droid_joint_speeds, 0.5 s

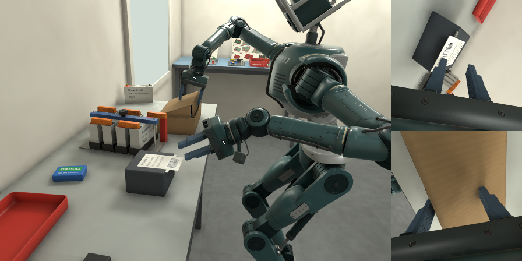R joints 121 25 -121 103 -78 64 -20, 484 -94 106, 22 0 -98, 97 1 22, 73. L joints 113 117 -123 138 -153 39 -21, 409 431 118, 90 10 -42, 38 29 88, 34. Torso joints 334. Base. Camera 295 1107 460, 12 -92 -38, -99 -14 2

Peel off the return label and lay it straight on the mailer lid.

[0.01, 0.00, 0.00, 0.00, 0.01, 0.01, 0.00, 0.35, -0.31, 0.27, 0.04, -0.03, 0.00, -0.61, -0.67, 0.69, -0.004, 0.000, 0.000, 0.000]
